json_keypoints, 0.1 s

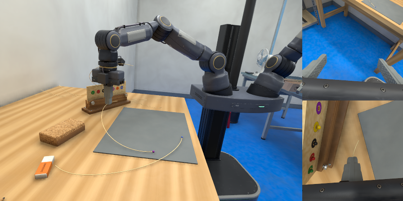R 318 -719 857, -1 0 -100, 40 92 0, 0. L 408 76 937, 32 -73 -60, -88 -46 10, 110. Camera 963 -636 1077, -94 12 -31, 11 99 7
{"right": {"points": [319.6, -719.2, 977.1, 314.3, -727.9, 857.1, 322.3, -709.6, 857.1]}, "left": {"points": [369.8, 164.2, 1009.9, 350.3, 46.4, 943.8, 465.1, 106.2, 931.2]}}

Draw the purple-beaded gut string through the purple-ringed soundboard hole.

{"right": {"points": [313.0, -711.1, 986.8, 308.8, -720.3, 866.8, 314.2, -701.0, 866.8]}, "left": {"points": [369.7, 164.2, 1009.7, 350.3, 46.4, 943.7, 465.0, 106.2, 931.2]}}
